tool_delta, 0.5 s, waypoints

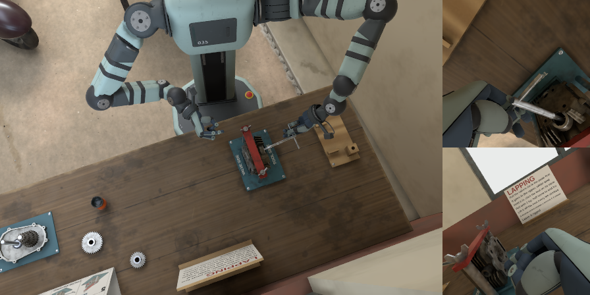R -28 1234 457, 97 17 -16, -16 1 -99, 0, tips 17 37 67, 15 40 104, 5 37 62, -8 34 55. L 188 1206 434, -91 28 -30, -22 -95 -22, 0, tips 12 -52 97, 18 -36 103, 4 -25 95, -9 -37 47. Base. Camera 1335, -2 95 31, 100 2 0

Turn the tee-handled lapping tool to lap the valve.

R500499501500500500500t500500500i500499500m500500500r500500500 L512478494502500629500t507480485i496515491m500502499r500500500 B500500500
